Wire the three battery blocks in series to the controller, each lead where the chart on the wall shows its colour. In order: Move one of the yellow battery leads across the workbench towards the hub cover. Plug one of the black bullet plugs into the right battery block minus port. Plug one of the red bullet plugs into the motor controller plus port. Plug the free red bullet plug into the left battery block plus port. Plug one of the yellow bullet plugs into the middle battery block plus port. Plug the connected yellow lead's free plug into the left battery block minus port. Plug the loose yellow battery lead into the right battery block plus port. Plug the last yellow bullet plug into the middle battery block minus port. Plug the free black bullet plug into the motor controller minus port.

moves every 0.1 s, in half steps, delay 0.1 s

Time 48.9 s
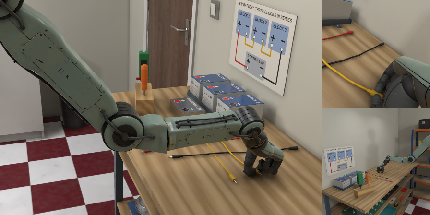C524 R581670515490599512587503549000t523544627i525567629m508552583r487548573e480608467

hold
Rm500500496r500501497
hold
R497506500
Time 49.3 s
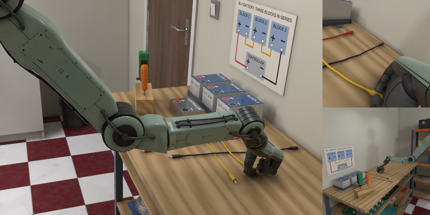C524 R581670515490599512587503549000t523544627i525567629m508552578r487550570e480608467

R496494501m500502499r500501498
R494476502
R494444505504500499500t503517491i504483489m500502499r500502499
R492418506506500498500t502513493i503486491m500501498r500502499
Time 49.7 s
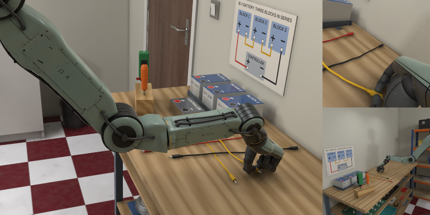C524 R581667515490599512587503549000t522544627i525566630m508554576r487551567e479608467

R490404503510500497500t501509496i502490495r499501498
R490398503515500496500t502511495i503489493r499500499
R488396501518500494500t502514493i503486492
R489396499519500495500t503516492i502484490m500499501r500500501
